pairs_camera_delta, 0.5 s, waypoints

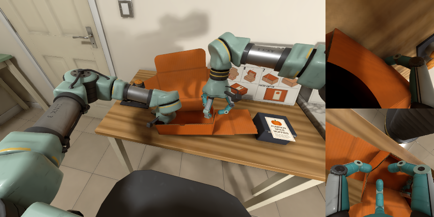R 197 20 532, 6 83 55, -98 -5 17, 40, tips 0 -28 132, 25 14 133, -24 13 132. L 6 52 685, -6 32 95, -94 -34 5, 12, tips 0 21 133, -6 0 126, -12 -9 131. Base. Head 14 44. Camera 522, 0 -72 -70

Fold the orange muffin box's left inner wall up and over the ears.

R: position x=+11 y=+32 z=+29 rotation rx=+0.0 ry=+0.1 rz=+0.0 grip=-1 index index_x=+1 index_y=+0 index_z=+0 middle middle_x=+0 middle_y=+0 middle_z=+0 | L: position x=-3 y=+5 z=+4 rotation rx=+1.0 ry=+0.1 rz=-0.1 grip=-12 thumb thumb_x=+0 thumb_y=-7 thumb_z=-4 index index_x=+2 index_y=+1 index_z=+2 middle middle_x=+3 middle_y=+3 middle_z=-2 | base forward=+0 left=+0 turn_left=+0.0
